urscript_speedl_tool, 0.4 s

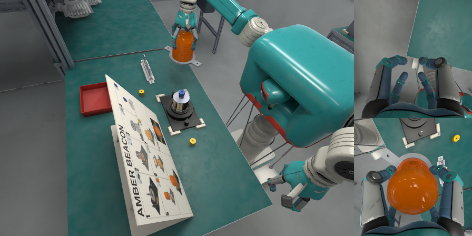R 60 428 708, 0 100 0, -72 0 69, 87, tips 0 -52 124, 50 0 123, 0 49 123, -49 0 123. L 309 466 126, 1 100 0, -98 1 18, 36, tips 0 25 123, 25 0 123, 0 -25 123, -25 0 123. Camera 1398, 6 81 59, 100 -7 0

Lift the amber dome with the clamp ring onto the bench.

speedl(in_tool([-0.036, 0.035, 0.178, 0.00, 0.01, -0.36]), a=5) # right
rq_move(110) # right
set_thumb([0.000, 0.000, 0.000]) # right
set_index([0.000, 0.000, 0.000]) # right
set_middle([0.000, 0.000, 0.000]) # right
set_ring([0.000, 0.000, 0.000]) # right
speedl(in_tool([0.000, 0.000, 0.000, 0.00, 0.00, 0.00]), a=5) # left
rq_move(182) # left
set_thumb([0.000, 0.000, 0.000]) # left
set_index([0.000, 0.000, 0.000]) # left
set_middle([0.000, 0.000, 0.000]) # left
set_ring([0.000, 0.000, 0.000]) # left
